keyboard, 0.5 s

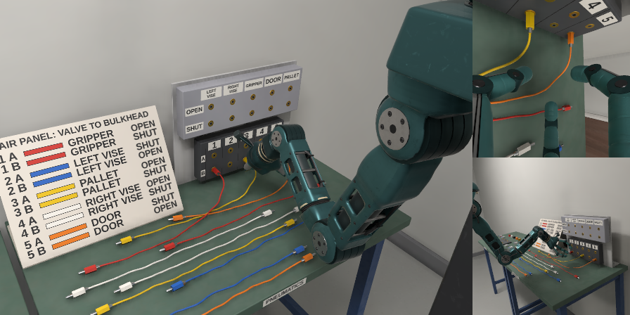R 123 630 1071, 19 60 78, 90 -41 10, 54, tips 0 -35 153, 31 18 153, -30 18 152. Base. Camera 739, 2 50 86, 100 -5 0

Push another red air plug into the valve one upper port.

> d96 f1 w12 i2 e33 l1 x1
